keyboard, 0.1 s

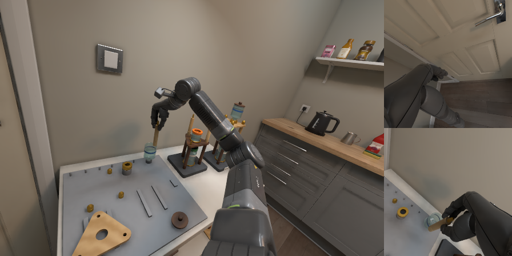R -90 259 576, -3 100 2, -73 -3 68, 10, tips 14 33 124, 22 59 127, 4 57 126, -10 40 66, -21 39 59. L -441 116 0, 0 100 0, 92 0 -38, 96, tips 15 12 123, 21 -106 124, 4 -106 125, -13 -107 122, -28 -104 102. Base. Head -68 17. Camera 498, 9 37 92, 97 -23 0

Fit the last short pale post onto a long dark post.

R> d21 r9 w4 x10
